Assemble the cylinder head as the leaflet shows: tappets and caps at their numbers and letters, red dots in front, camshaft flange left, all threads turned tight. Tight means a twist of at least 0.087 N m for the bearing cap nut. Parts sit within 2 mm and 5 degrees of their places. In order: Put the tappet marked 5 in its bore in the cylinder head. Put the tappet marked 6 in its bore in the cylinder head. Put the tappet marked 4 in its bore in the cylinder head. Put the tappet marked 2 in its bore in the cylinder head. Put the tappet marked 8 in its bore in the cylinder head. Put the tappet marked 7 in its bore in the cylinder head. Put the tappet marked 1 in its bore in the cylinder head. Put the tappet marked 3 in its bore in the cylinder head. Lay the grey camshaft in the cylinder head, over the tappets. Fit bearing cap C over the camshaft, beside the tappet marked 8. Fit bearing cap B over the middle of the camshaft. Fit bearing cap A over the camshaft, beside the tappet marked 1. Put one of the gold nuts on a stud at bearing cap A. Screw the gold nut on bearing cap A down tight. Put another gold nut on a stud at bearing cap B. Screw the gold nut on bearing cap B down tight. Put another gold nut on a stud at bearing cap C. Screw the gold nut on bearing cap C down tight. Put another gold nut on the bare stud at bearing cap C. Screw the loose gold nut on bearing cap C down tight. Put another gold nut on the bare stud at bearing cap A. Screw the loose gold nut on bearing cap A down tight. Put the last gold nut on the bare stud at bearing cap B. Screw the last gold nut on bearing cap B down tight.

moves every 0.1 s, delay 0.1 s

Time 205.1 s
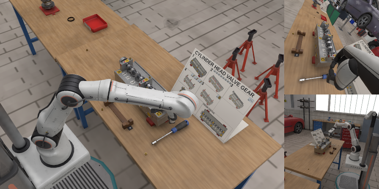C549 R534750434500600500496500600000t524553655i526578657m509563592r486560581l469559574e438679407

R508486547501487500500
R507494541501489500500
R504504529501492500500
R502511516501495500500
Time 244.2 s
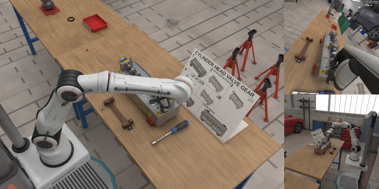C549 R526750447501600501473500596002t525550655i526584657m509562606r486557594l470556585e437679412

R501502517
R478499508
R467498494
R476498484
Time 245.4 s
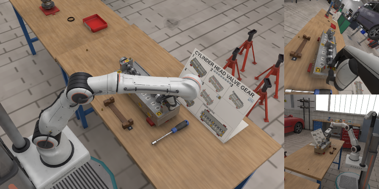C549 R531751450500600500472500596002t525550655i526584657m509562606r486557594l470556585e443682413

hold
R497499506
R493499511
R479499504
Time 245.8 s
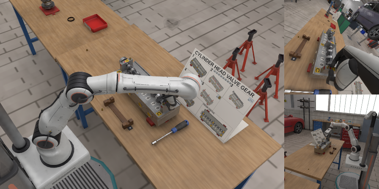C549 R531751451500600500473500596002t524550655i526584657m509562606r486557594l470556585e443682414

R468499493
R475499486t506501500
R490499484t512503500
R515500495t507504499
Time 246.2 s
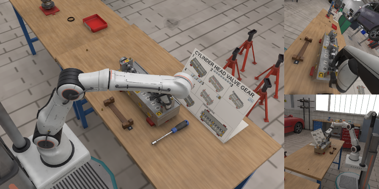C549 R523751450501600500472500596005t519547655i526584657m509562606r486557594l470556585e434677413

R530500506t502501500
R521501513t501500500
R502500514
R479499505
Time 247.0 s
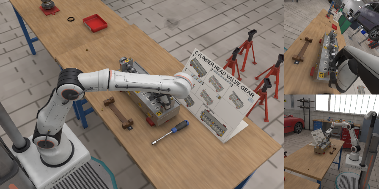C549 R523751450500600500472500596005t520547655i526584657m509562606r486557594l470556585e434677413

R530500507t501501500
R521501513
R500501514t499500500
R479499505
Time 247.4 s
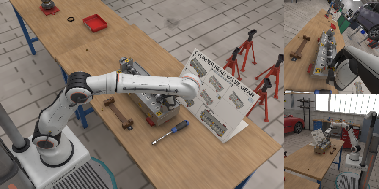C549 R531751451499600500472500596002t525550655i526584657m509562606r486557594l470556585e443682414

R468498493
R475499486t506501500
R490499484t512503500
R514500495t510505499
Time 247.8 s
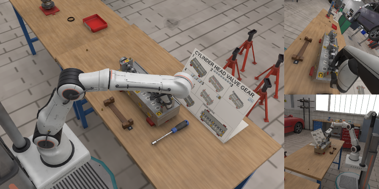C549 R523751450501600500472500596006t518546656i526584657m509562606r486557594l470556585e435677413

R530500506t502501500
R522502507
R507500502t499499500
hold
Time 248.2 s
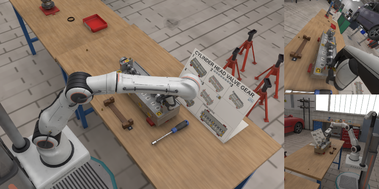C549 R531751450499600500472500596001t525550655i526584657m509562606r486557594l470556585e443682413

hold
R497499506
R493499511
R479499504
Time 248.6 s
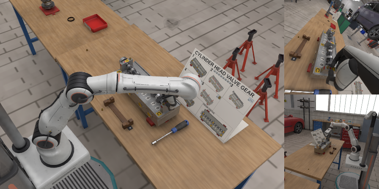C549 R531751451500600500473500596002t525550655i526584657m509562606r486557594l470556585e443682414

R468499493
R475499486
R490500483t513502500
R510500490t519504499
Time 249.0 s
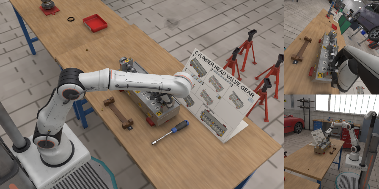C549 R525750451502600500471500596004t506548655i526584657m509562606r486557594l470556585e435677413

R528499505t506502499
R521502513t502500500
R501501514
R480499505
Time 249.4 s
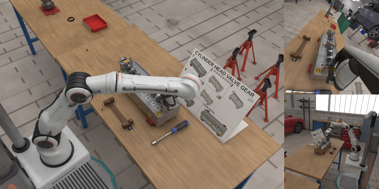C549 R531751451499600500472500596001t526551654i526584657m509562606r486557594l470556585e443682413

R468498493
R475499486
R490499485t512504499
R516500495t505503499
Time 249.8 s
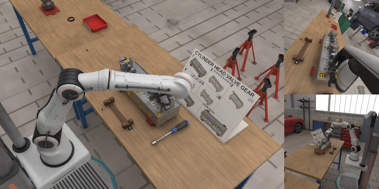C549 R523750449501600500472500596005t521547655i526584657m509562606r486557594l470556585e434677413

R530500506t501501500
R521502513
R502501514
R479499504
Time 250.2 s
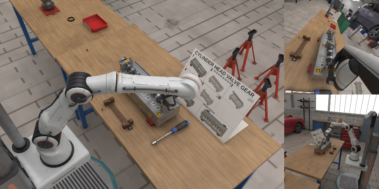C549 R531751451499600500472500596002t525550655i526584657m509562606r486557594l470556585e443682414

R468498493
R475498486
R490499483
R513500494t512504499
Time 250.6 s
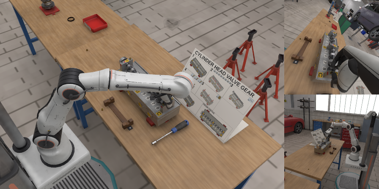C549 R524750450501600500472500596005t516547655i526584657m509562606r486557594l470556585e435677413

R530500505t503501500
R518502506t500500499
R498502502t498499500
R490500499
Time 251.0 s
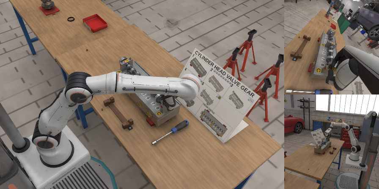C549 R531751450499600500472500596001t526550655i526584657m509562606r486557594l470556585e442682413

R492500499
R496500499
hold
hold
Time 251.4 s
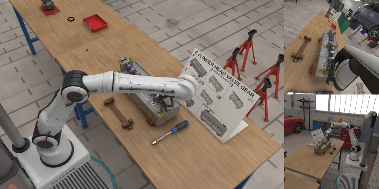C549 R528751449500600500473500596002t525550655i526584657m509562606r486557594l470556585e439680413

Rt500505500i500495500
hold
Ri501495500
Rt500499500i500499500
Rt500504497i501494497m500500498r500500498l501500498
Rt501510494i502489493m500499495r500500496l501500496
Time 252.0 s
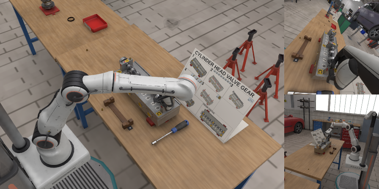C549 R528751449500600500472500596000t524552655i526581657m509562606r486557594l470556585e439680413

Rt502515492i503485491r500500496
Rt502513494m500500495r500500496l501501496
Rt502514494m500500495r500500496l501501496
Rr500500496
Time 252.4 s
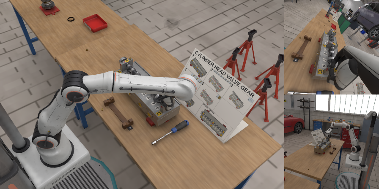C549 R528751449500600500472500596000t524554653i527579656m509561600r486557589l470556580e439680413

Rm500500496r500501496l500501497
Rm500500496r500501496l500501497
hold
R498500500500504500500m500500496r499501496l500501497
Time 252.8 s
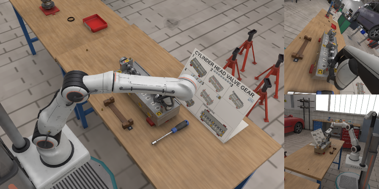C549 R528751449500600500472500596000t524554654i526579656m509562594r487558584l470558576e439680413

R498500499500512500500
R499500499500517500500m500501497r499502498l500501498
R499500499500519500500
R499501499500518499500t504514493m500502498r500502499l500501499
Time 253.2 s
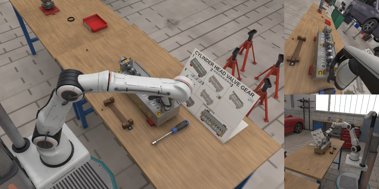C549 R528751449499600500490500600000t523554654i527579656m509562590r486559581l469559573e435677412

R499501499500518499500
R499501499500519499500
R498501499500519499500
R498501499500518499500
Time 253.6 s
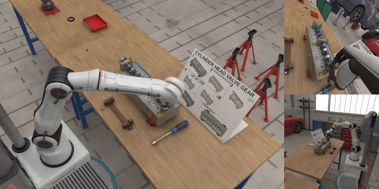C549 R528751449499600500519500598000t522554654i527579656m509564589r486560580l469560573e427673412

R498501499500518499500
R498501499500518498500
R498501499500519498500
R497501500500519499500
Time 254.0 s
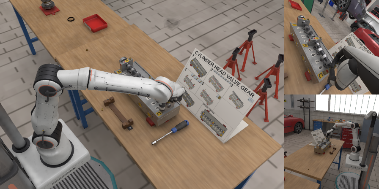C549 R528751448500600500545500589000t522554654i527579656m509564589r486560580l469560573e418670411

R497501500500518499500
R497501500500518499500t507514493i502487494r499501499
R497501500500518499500
R497501500499518499500
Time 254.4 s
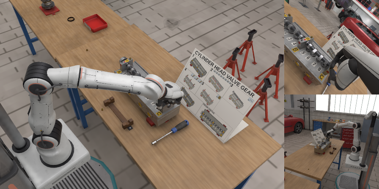C549 R528751448500600501568500573000t521554654i527579656m509564589r486561580l469560573e409668412

R497501500499518500500
R497502500500518500500
R497502500500518500500
R497502500499514499500
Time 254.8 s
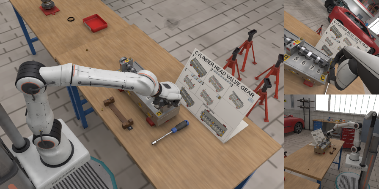C549 R528751448499600501585500552000t522554654i527579656m509564589r485561579l469560572e403667412

R498502501499507499500
Rt508514493
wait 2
R498501501t504508497i501493497
Rt499500500i500499500
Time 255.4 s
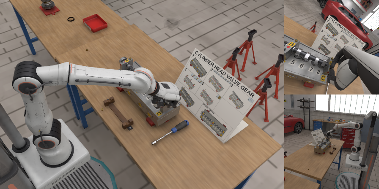C549 R528751448500600500590500544000t523554654i527579656m509564589r485561579l469560572e400667412

Rt499499500i500501500
R498500500t500498500i500502500
R499499500t500497500i500503500
R499496500t500497500i500503500
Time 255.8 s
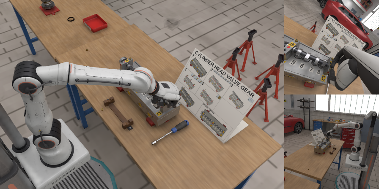C549 R527751448500600500590500544000t522553654i527580657m509564589r485561579l469560572e400667412

R498489501t501495500i499506500m500499506r500500504l501497503
R495482504t502496500m500499508r500499506l500498504
R488482515500498500500i499503500m500499508r501495507l501497508
R479486527500497500500m500500509r500497508l501499504
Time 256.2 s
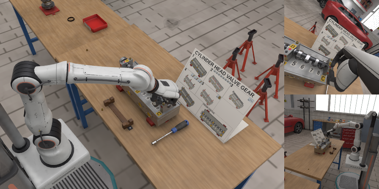C549 R526747449500600500590500544005t523548654i526586657m509563594r485560583l469558575e398667411

R472492535500496500500m500500508r500500505l501500502
R468497539500496500500m500498505r500501505l500500502
R466500541500496501500m500500503r500500503
R466500542500495501500m500500502r500500503l500500502
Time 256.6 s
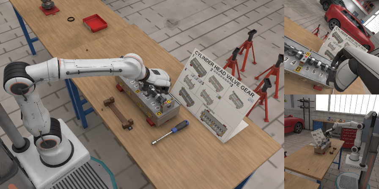C549 R515743463501600500588500548006t524547654i525587657m509562603r486558590l469557580e391666410

R467499542501495500500r500500502l501500502
R468499540501495500500l501500502
R467499541501495501500
R467500541501496501500l500499502
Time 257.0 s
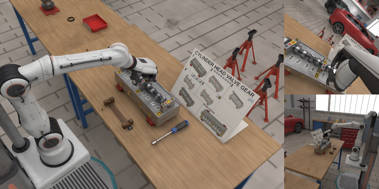C549 R500743482501600499584499554006t524547654i525587657m509562605r486558594l469556583e387667407

R467500541501496501500
R466500541501495501500t501500501l501499501
R467500540501495501500
R467499541501495501500
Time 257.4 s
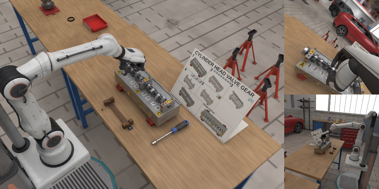C549 R486743500501600499580500560006t524547654i525587657m509562605r486558594l469555584e388667406

R468499541501495501500
R468501540501496501500
R467505540501496501500
R468508539501495501500
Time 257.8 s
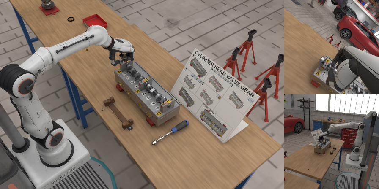C549 R471743518501600499576500565006t525547655i525587657m509562605r486558594l470555584e391666408

R469513539501495501500
R469517539501496501500
R470521537501496501500
R470521537502496500500
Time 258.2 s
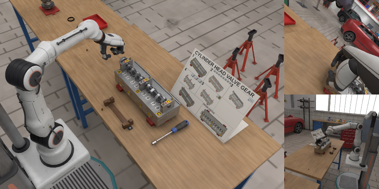C549 R457749536500600499572501569006t525547655i525587657m509562605r486558594l470555584e395667417

R470521537502496500500
R471520537501496501500
R471521537501496501500
R470521537502496501500
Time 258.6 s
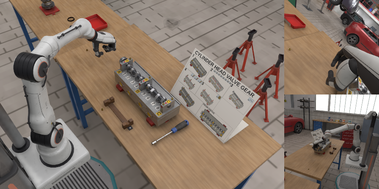C549 R443758553501600499568500574006t525547655i525587657m509562605r486558594l470555584e398668429

R470520536502495500500
R471520536501496500500
R471521537501496501500
R471521537501496501500
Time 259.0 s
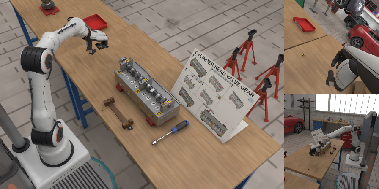C549 R430767570501600499563500578006t525547655i525587657m509562605r486557594l470555584e398673443

R471520536502496500500
R471520536502496500500
R473521534501496500500
R477523530501497500500
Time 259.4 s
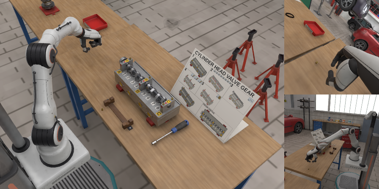C549 R416777586500600499558501581006t525547655i525587657m509562605r486557594l470555584e395681458

R485522520502498501500
R493518509
R499509502
hold
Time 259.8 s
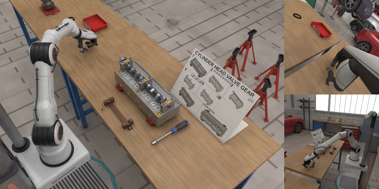C549 R409787596500600499555501583006t525547655i525587657m509562605r486557594l470555584e393688468

hold
hold
hold
hold
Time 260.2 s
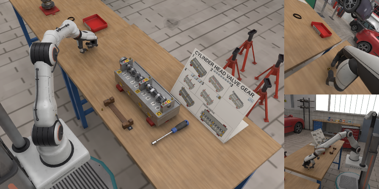C549 R409788596500600500555500583006t525547655i525587657m509562605r486557594l470555584e393688468

R501498499
R502498498
hold
hold
hold
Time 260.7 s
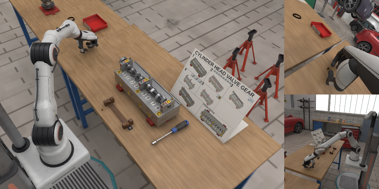C549 R409787596500600500555500583006t525547655i525587657m509562605r486557594l470555584e394688468

R498502502500498500500
R496506504500497500500
R496509503500498500500
R498508500
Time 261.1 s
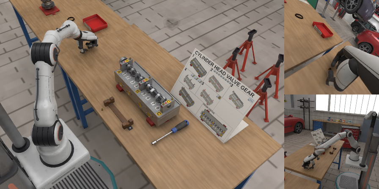C549 R408789597500600500553500585006t525547655i525587657m509562605r486557594l470555584e394689469

hold
hold
R500496499
R500492499t500503500i500498501
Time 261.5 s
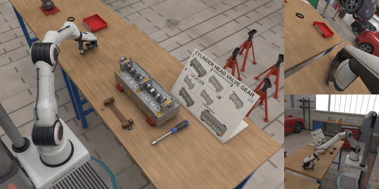C549 R408791598500600500553500585006t525547655i526587656m509562605r486557594l470555584e394689470

R500492499t500505500i500495500
Ri500495500
Rt500504500i501494500
Rt500503500i501495500
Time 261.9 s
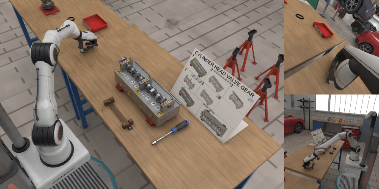C549 R408789598500600500553500585000t525552655i526582657m509562605r486557594l470555584e394689469

Rt500503500i501495500
Rt499503500i500494500
Rt500499499i500499499
Rt500502498i500497498m500500499r500500499l500500499
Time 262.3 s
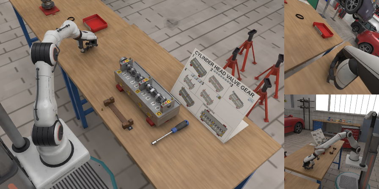C549 R408789598500600500553500585000t524554656i526578658m509562605r486557594l470555584e394689469

Rt501504497i501497497m500499495r500500496l500500496
Rl501500496
Ri501496498m500500495r500500496l501501496
Rm500500495r500500496l501501496
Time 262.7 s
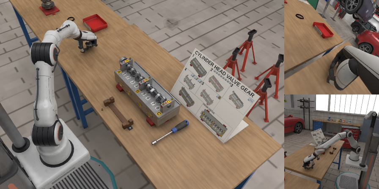C549 R408789598500600500553500585000t524553655i527578657m509561601r486557590l470555581e394689469

Ri500496498r500500496
Rm500500496r500501496l500501497
Rm500500496r500501496l500501497
R500496499
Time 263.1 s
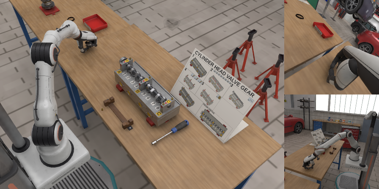C549 R408789598500600500553500585000t524553655i526578657m509561596r486558586l470557577e394689469

R500493499m500501497r499501497l500501498
R500490499
R500489498500499500500
R505485493500497500500m500501499r500502499
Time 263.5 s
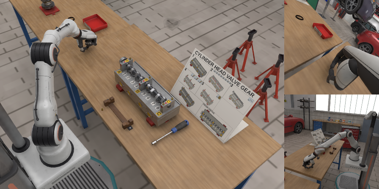C549 R408786598500600500553500585000t524553655i526578657m509562592r486559582l469558574e394688469

R511481486500496500500
R520478477500493500500
R527478469500491500500
R531478465500490500500
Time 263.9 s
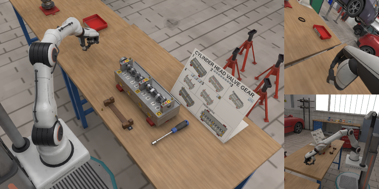C549 R415778590501600500545500589000t525553655i526578657m509563591r486560582l469558574e396683462

R531478463500489501500
R532478463500488501500
R532478464499488500500
R531479464499489500500
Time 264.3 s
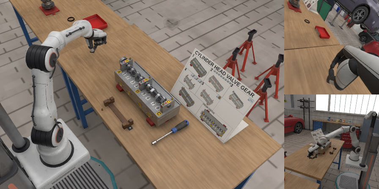C549 R428769575501600501529499596000t525553655i526578657m509563591r486560582l469558574e400674447

R532478463499489501500
R532478463499489501500
R532478464499489501500
R531479464498489501500
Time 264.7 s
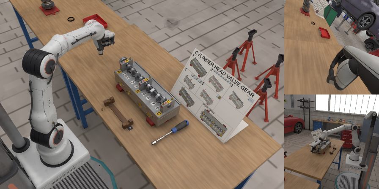C549 R442760559501600501512498599000t525553655i526578657m509563591r486560582l469558574e403670435

R532478463498488501500
R533478463499488501500
R533478463499488501500
R531479464498489501500
